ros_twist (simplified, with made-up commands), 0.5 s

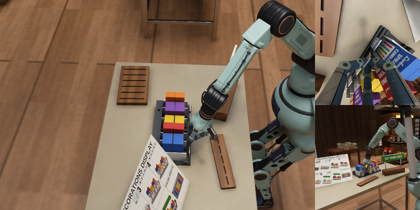R 452 298 75, 28 1 -96, 96 4 28, 3, tips 0 -11 147, 7 5 146, -8 5 146. Base. Camera 494 1274 1389, 7 -65 -75, -100 -8 -2

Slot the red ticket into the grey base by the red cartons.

twist: {linear: {x: -0.001, y: -0.002, z: -0.016}, angular: {x: 0.03, y: 0.00, z: -0.03}}
gripper: {position: 0.000}
thumb: {thumb_x: 0.000, thumb_y: 0.000, thumb_z: 0.000}
index: {index_x: 0.000, index_y: 0.000, index_z: 0.000}
middle: {middle_x: 0.000, middle_y: 0.000, middle_z: 0.000}
cmd_vel: {linear: {x: 0.000, y: 0.000}, angular: {z: 0.000}}
